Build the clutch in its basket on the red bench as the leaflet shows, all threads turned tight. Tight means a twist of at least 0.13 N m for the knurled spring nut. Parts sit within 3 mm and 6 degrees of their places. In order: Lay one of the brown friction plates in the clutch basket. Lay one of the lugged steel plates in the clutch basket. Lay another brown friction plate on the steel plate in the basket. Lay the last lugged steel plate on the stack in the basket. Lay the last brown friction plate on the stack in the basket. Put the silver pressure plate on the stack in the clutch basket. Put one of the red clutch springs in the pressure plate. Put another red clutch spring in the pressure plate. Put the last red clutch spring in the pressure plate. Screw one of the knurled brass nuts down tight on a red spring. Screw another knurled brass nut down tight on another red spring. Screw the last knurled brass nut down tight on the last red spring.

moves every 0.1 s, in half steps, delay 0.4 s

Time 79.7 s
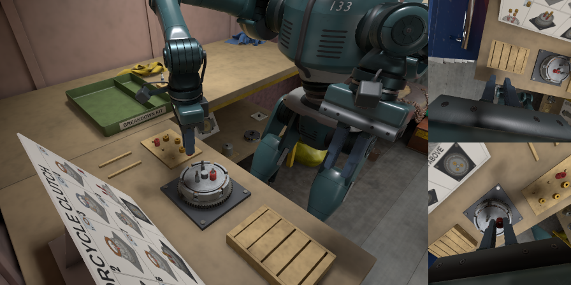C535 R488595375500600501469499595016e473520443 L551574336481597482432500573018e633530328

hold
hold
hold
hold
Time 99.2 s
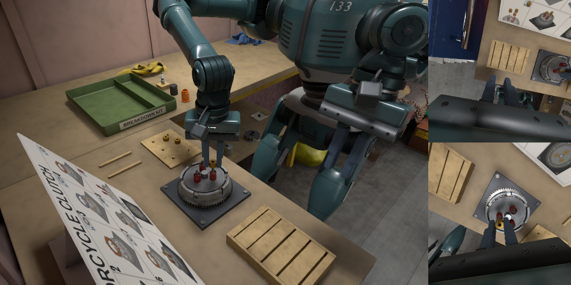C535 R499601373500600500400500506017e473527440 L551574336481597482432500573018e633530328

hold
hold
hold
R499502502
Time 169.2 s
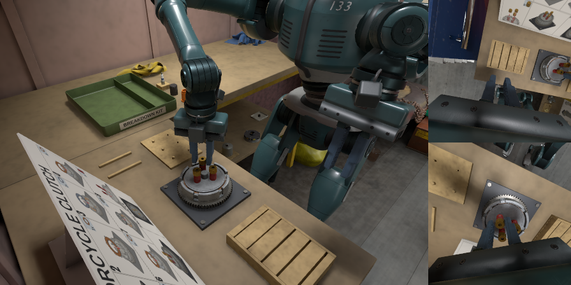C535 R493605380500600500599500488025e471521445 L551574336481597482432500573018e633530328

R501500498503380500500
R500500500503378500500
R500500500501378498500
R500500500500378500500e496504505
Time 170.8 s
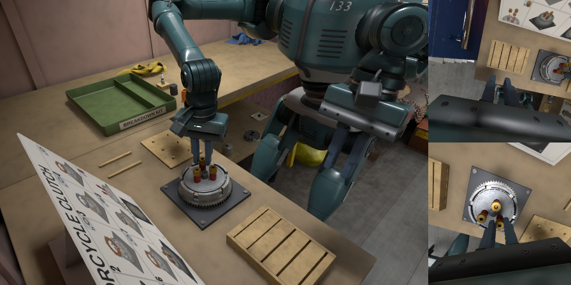C535 R493605380500600500411500546018e468529447 L551574336481597482432500573018e633531328

R502500501497622500500
R503500500497622500500
R501500498497620500500
R501500498497620500500
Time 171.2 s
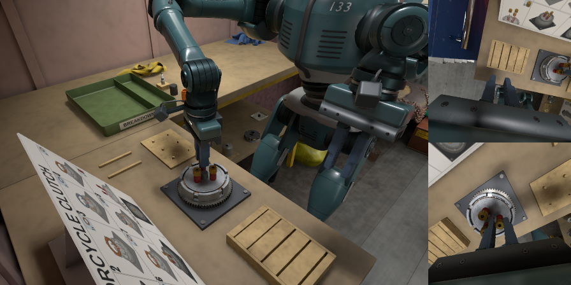C535 R493605380500600500470500596018e469528447 L551574336481597482432500573018e633531328

R501500498497622500500e506484495
R500500500496622502500
R500500500496622502500
R500500500496622502500
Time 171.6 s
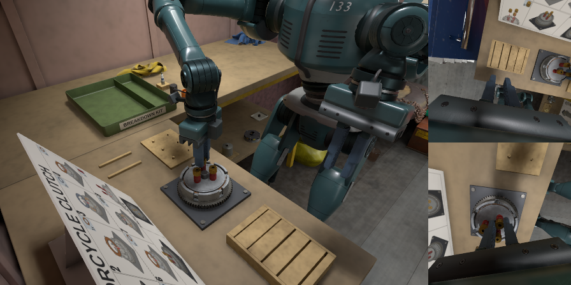C535 R493605380500600501556499583018e470525446 L551574336481597482432500573018e633530328

R498500499497622500500e509478494
R498500499499622502500
R498500499499622502500
R498500499499622502500
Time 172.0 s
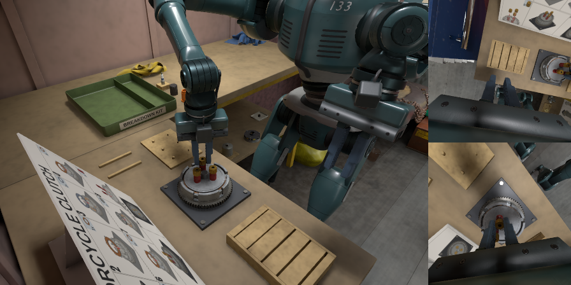C535 R493605380501600500600499496018e471521446 L551574336481597482432500573018e633530328

R498500499498622503500
R497500500498622503500e516474492
R497500500499622502500
R497500500499622502500
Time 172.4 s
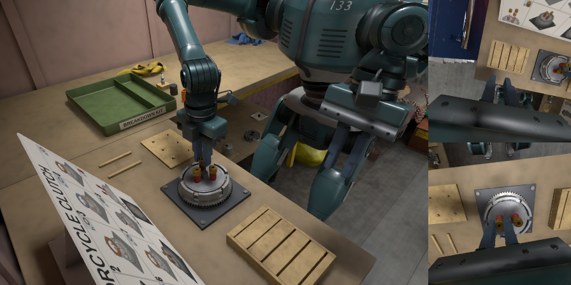C535 R493605380501600500559500419018e473517444 L551574336481597482432500573018e633530328

R497500500499614502500
R497500500499572502500
R497500500499526502500
hold
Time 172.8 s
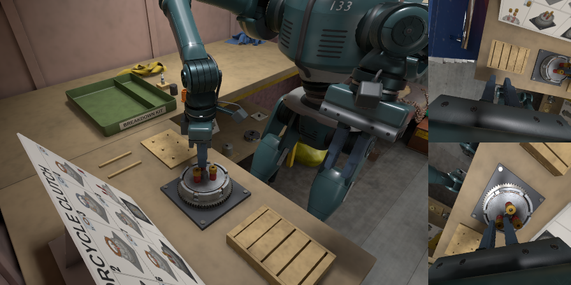C535 R493605380500600500485500401018e476514443 L551574336481597482432500573018e633530328

hold
R497500500499450502510
R497500500500400500506
R499500502500378500500
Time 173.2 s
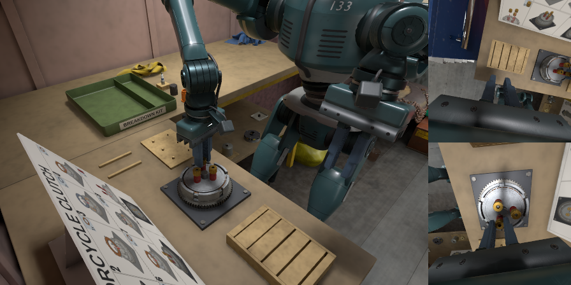C535 R493605379501600500436501424018e478511442 L551574336481597482432500573018e633530328

R500500500502378501500
R503500500502380501500e491516506
R502502501503380500500
R500500500501378498500
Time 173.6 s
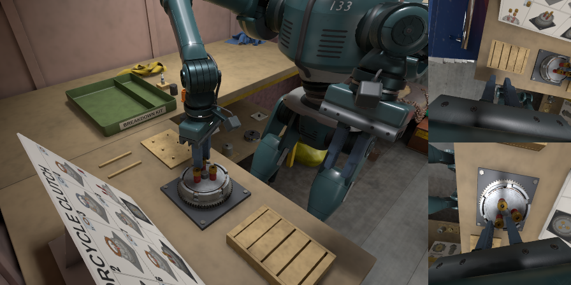C535 R493605380501600500477500403028e475514443 L551574336481597482432500573018e633530328

R500500500501378498500
R501500498502378501500
R500502500502378501500e494514501
R500500500503378500500
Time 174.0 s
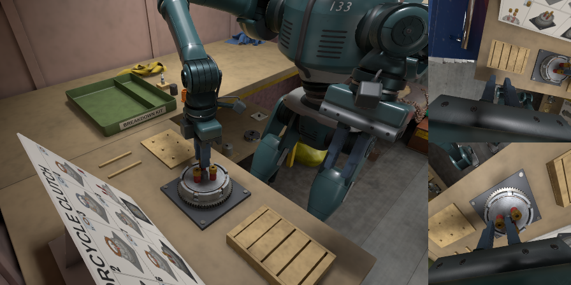C535 R493605380500600500553500415024e473517444 L551574336481597482432500573018e633531328

R500500500501380498500
R500500500501380498500
R500500500502378501500
R500500500502378501500
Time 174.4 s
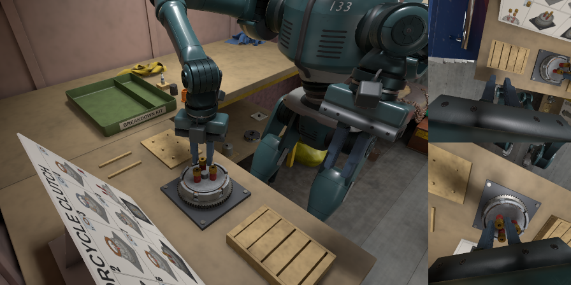C535 R493605380500600500600500500024e471522446 L551574336481597482432500573018e633530328

R500500500503378500500e498506503
R500502500503378500500
R501500498501378498500
R503500500503378500500
